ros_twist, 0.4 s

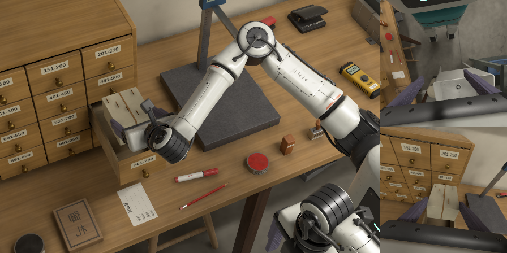R 444 -598 316, -1 -82 -58, -100 1 1, 98. L 373 -20 473, 0 0 -100, 0 100 0, 128. Camera 785 246 1477, -31 -52 -79, -89 45 6

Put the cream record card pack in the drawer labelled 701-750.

right_twist: {linear: {x: 0.002, y: -0.018, z: -0.119}, angular: {x: 0.19, y: -0.01, z: 0.00}}
right_gripper: {position: 0.085}
left_twist: {linear: {x: 0.000, y: 0.000, z: 0.000}, angular: {x: 0.00, y: 0.00, z: 0.00}}
left_gripper: {position: 0.128}
